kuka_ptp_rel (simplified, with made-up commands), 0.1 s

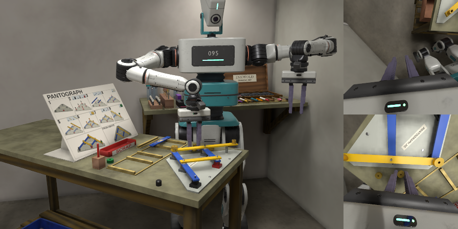R joints 81 32 -100 108 -102 79 69, 400 -107 26, 0 0 -100, 15 -99 0, 24. L joints 117 76 -114 125 -83 89 29, 351 328 167, 0 0 -100, -32 -95 0, 31. Torso joints 319. Base. Camera 1601 -176 435, -98 -2 -22, -1 100 -2

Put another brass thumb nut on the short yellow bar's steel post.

R: PTP_REL {A1 1.80, A2 0.37, A3 1.32, A4 -0.30, A5 2.23, A6 1.48, A7 -3.76}
R: GRIP(0.0)
